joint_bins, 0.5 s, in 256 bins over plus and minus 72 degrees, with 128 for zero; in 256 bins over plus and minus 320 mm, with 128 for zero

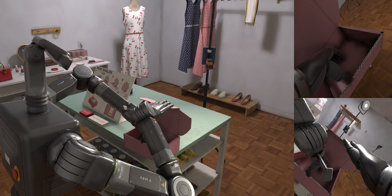R joints 58 30 -42 126 27 -81 40, 514 -59 999, 43 19 -88, 81 35 47, 27, tips 56 104 74, 26 139 102, 4 153 102, -18 143 99, -40 123 85. L joints 107 18 -121 95 62 -47 77, 540 12 819, -5 1 -100, -95 30 5, 48, tips 15 -16 124, 21 -80 125, 4 -78 125, -12 -78 122, -27 -80 109. Torso joints 228. Base. Camera -204 -765 1516, 63 68 -37, 73 -68 0

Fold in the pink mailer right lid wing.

129 142 154 122 171 127 123 77 128 128 128 128 129 127 128 128 128 128 128 128 128 128 128 128 128 128 128 128 128 128 88 128 128 128 128 129 128 128 128 128 128 128 128 128 128 128 128 128 128 128
